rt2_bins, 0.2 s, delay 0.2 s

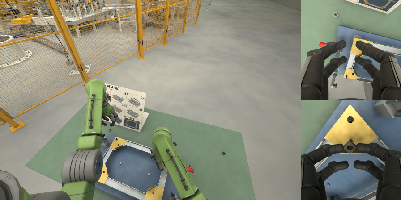R 369 -27 949, 0 0 -100, -87 -50 0, 18, tips 18 -18 131, 18 16 131, -18 12 129, -18 -13 129. L 522 275 1076, -1 0 -100, -5 -100 0, 17, tips 18 17 146, 18 -17 146, -18 -16 146, -18 17 146. Base. Camera 114 6 1675, 71 4 -70, 6 -100 0

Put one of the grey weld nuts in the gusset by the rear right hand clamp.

0 128 128 124 128 128 128 248 128 128 128 128 128 128 128 128 128 128 128 128 128 128 128 128 128 128 220 128 128 128 128 128 128 128 128 128 128 128 128 128 128 128
